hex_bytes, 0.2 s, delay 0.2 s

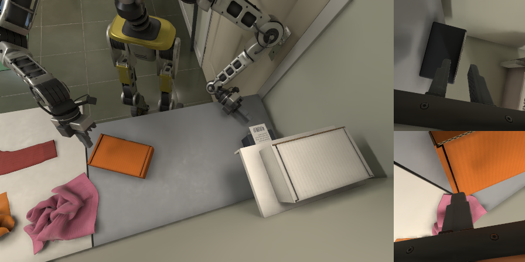R -316 637 170, 13 89 -44, 95 -24 -22, 0. L 299 681 313, 72 8 -69, 6 -100 -6, 28. Base. Camera 757, 10 93 34, 99 -11 0

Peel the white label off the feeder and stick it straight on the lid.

800800800800800800FFC80780C8AC800800800C82800800800
